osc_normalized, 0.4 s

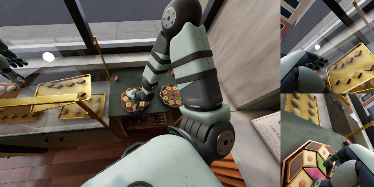R 398 -143 39, 1 -2 -100, 94 33 0, 17, tips 12 19 104, 13 60 105, 5 36 62, -8 34 55. L 471 167 392, 0 0 -100, -100 0 0, 81, tips 13 10 103, 18 -89 104, 3 -89 105, -11 -90 102. Base. Head -30 58. Camera 114 -34 615, 46 -26 -85, -50 -87 0

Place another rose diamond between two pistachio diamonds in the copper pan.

[0.110, -0.292, 0.075, -0.063, -0.020, 0.102, 0.50, 0.000, 0.000, 0.000, 0.000, 0.000, 0.000, 0.000, 0.000, 0.000, 0.000, 0.000, 0.009, -0.002, 0.003, 0.000, 0.000, 0.000, 0.000, -1.00, 0.000, 0.000, 0.000, 0.000, 0.000, 0.000, 0.000, 0.000, 0.000, 0.000, 0.000, 0.000, 0.000, 0.000, 0.000, 0.000, 0.000]
